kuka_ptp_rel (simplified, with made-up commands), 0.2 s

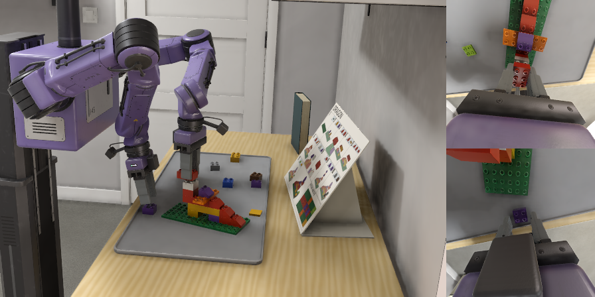R joints 121 12 47 140 -92 -60 146, 284 -65 55, 21 -1 -98, -3 -100 0, 42. L joints 104 8 73 99 76 88 45, 400 -61 134, 0 0 -100, -28 -96 0, 31. Torso joints 703. Base. Camera 688 -1427 655, -14 94 -31, 99 15 3

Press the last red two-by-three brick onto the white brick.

L: PTP_REL {A1 -0.26, A2 -0.23, A3 -0.16, A4 -0.47, A5 -0.08, A6 -0.17, A7 -0.15}
L: GRIP(0.0)
